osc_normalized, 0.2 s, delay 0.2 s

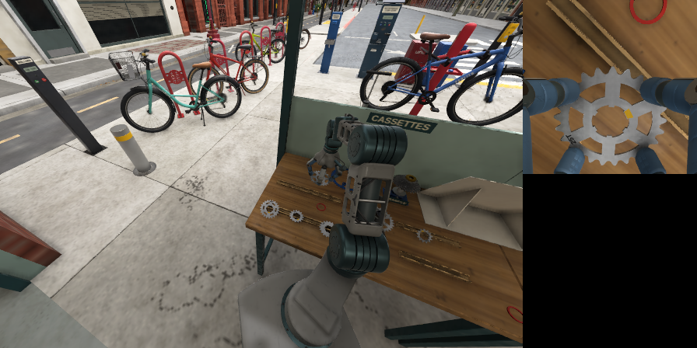R 549 -271 102, 0 0 -100, 60 80 0, 78, tips 0 -48 157, 49 0 157, 0 49 157, -48 0 157. Base. Head -12 45. Camera 19 145 719, 69 -15 -71, -21 -98 0

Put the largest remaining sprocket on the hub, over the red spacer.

[-0.267, -0.111, 0.099, -0.001, 0.001, 0.091, 0.21, 0.000, 0.000, 0.000, 0.000, 0.000, 0.000, 0.000, 0.000, 0.000, 0.000, 0.000, 0.000, 0.000, 0.000, 0.000, 0.000, 0.000]
